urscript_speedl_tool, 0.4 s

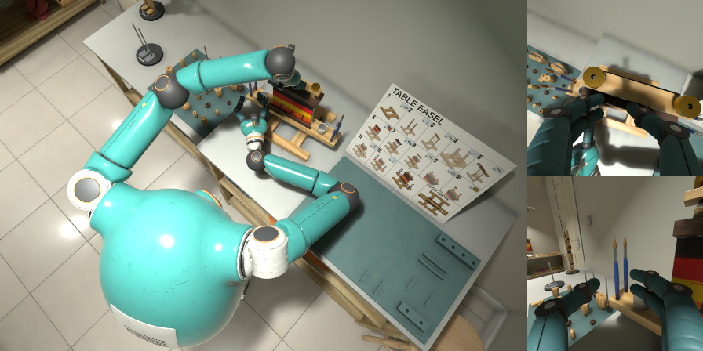R -63 945 650, -10 -2 99, 100 0 10, 41, tips 0 -30 145, 12 28 147, -12 28 146. L 60 836 629, 13 90 40, 94 1 -33, 30, tips 0 24 146, 12 -23 147, -12 -23 147. Base. Camera 1102, -2 93 36, 100 2 0

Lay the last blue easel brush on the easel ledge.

speedl(in_tool([0.021, -0.023, -0.102, 0.00, 0.00, 0.00]), a=5) # right
rq_move(126) # right
set_thumb([0.000, -0.005, 0.000]) # right
set_index([0.000, 0.006, 0.000]) # right
set_middle([0.000, 0.005, 0.000]) # right
speedl(in_tool([0.000, 0.000, 0.000, 0.00, 0.00, 0.00]), a=5) # left
rq_move(192) # left
set_thumb([0.000, 0.000, 0.000]) # left
set_index([0.000, 0.000, 0.000]) # left
set_middle([0.000, 0.000, 0.000]) # left
set_base([0.000, 0.000, 0.000])
